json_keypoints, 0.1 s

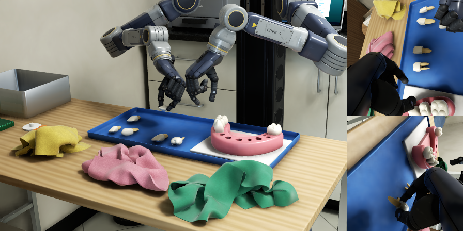R 444 -53 77, 56 -6 -82, -7 99 -12, 4, tips 15 32 124, 16 59 125, 7 44 67, -10 40 59, -21 39 54. L 495 118 139, -8 14 -99, -63 76 16, 14, tips 15 -27 124, 15 -68 125, 6 -43 74, -10 -40 66, -22 -39 60. Base. Camera 1629 818 560, -77 -55 -33, -57 82 -4
{"right": {"points": [376.1, -46.3, 176.0, 444.5, -65.3, 78.6, 442.7, -41.4, 75.6], "thumb": [15.1, 32.2, 124.0], "index": [16.2, 58.5, 125.1], "middle": [6.6, 44.1, 67.5], "ring": [-9.9, 39.7, 59.3], "little": [-20.9, 39.3, 53.9]}, "left": {"points": [504.7, 101.5, 257.4, 484.2, 130.8, 141.6, 505.7, 105.1, 136.3], "thumb": [15.0, -26.7, 123.8], "index": [15.2, -67.7, 124.9], "middle": [6.4, -43.5, 73.9], "ring": [-10.2, -40.2, 65.6], "little": [-21.5, -39.1, 59.5]}, "base": [0.0, 0.0, 0.000]}

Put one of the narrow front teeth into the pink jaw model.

{"right": {"points": [371.0, -22.6, 182.0, 448.5, -48.9, 93.7, 448.0, -29.3, 89.7], "thumb": [16.1, 43.2, 120.7], "index": [17.7, 48.3, 121.4], "middle": [6.6, 44.1, 65.2], "ring": [-9.5, 40.8, 57.0], "little": [-20.5, 39.6, 52.4]}, "left": {"points": [528.5, 77.2, 265.5, 491.1, 106.8, 154.0, 514.8, 82.7, 145.2], "thumb": [14.6, -25.8, 123.9], "index": [14.9, -68.0, 125.0], "middle": [6.3, -44.0, 74.0], "ring": [-10.3, -40.1, 66.0], "little": [-21.0, -39.1, 59.3]}, "base": [-0.2, 0.1, 0.000]}
